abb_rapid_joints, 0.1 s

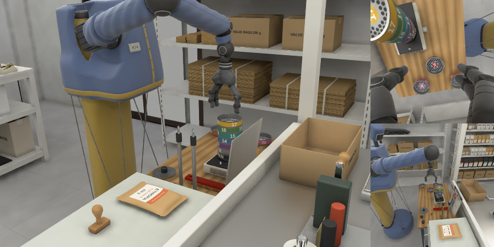R joints 110 19 -111 118 -69 10 22, 622 14 992, 0 -1 -100, -97 26 0, 115, tips 0 -70 177, 15 68 178, -15 68 178. Torso joints 720. Base. Camera 1410 -1474 1556, -53 77 -36, 83 55 -4
MoveAbsJ [110.0,18.6,-111.3,117.5,-69.3,10.0,22.2], vmax, fine, tool0;
g_MoveTo 115.4;
Set_thumb [0.0,-69.7,176.5];
Set_index [15.2,68.3,178.1];
Set_middle [-15.2,68.1,178.1];
Set_torso [719.7];
Set_base [0.0,0.0,0.0];

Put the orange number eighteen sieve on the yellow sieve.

MoveAbsJ [107.4,14.2,-111.5,117.9,-67.8,7.1,26.8], vmax, fine, tool0;
g_MoveTo 115.8;
Set_thumb [0.0,-69.9,176.5];
Set_index [15.2,68.7,178.1];
Set_middle [-15.2,68.5,178.1];
